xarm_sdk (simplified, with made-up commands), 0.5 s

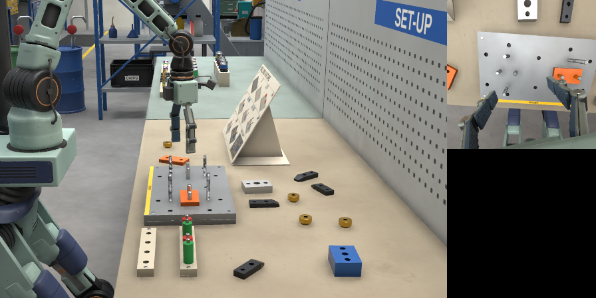R 406 109 144, 1 0 -100, 34 -94 0, 110. Base. Camera 417 -1542 630, 6 95 -29, 100 -6 1
arm.set_servo_cartesian([406.0, 108.6, 144.0, 179.8, -0.3, 20.0])
arm.set_gripper_position(679)
base.move(0.0, 0.0, 0.0)

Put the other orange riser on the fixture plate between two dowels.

arm.set_servo_cartesian([392.4, 229.6, 131.7, 179.8, -0.2, 39.8])
